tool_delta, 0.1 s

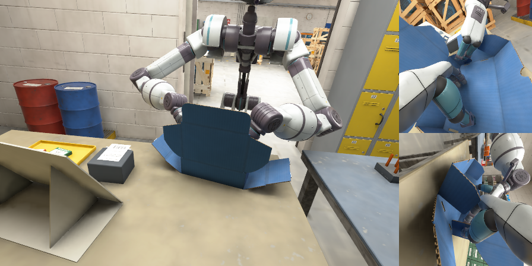R -21 441 700, -21 60 -77, 96 -1 -27, 0, tips 20 48 152, 30 65 155, 6 65 154. L 124 476 672, -1 100 -1, 99 1 16, 88, tips 19 -1 152, 31 -109 154, 6 -110 154. Base. Camera 498, 3 44 90, 100 -6 0

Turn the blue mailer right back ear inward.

R511501501500502500500t506529487i499478489m500491496 L498501513500500499496t502495501i499500500m499500500 B500500500
